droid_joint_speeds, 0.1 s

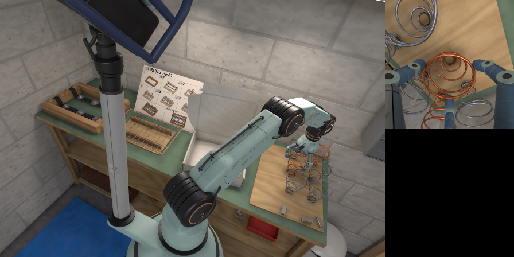R joints 31 52 61 4 61 -66, 538 -338 899, -1 0 -100, 84 54 -1, 90, tips 0 -55 147, 46 26 147, -45 26 146. Torso joints 277. Base. Camera -359 -118 1715, 69 27 -67, 42 -90 7

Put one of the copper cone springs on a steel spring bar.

[0.00, -0.03, 0.01, 0.00, 0.03, 0.00, 0.48, 0.000, 0.000, 0.000, -0.011, -0.001, 0.000, 0.000, 0.000, 0.000, 0.000, 0.000, 0.000, 0.00]
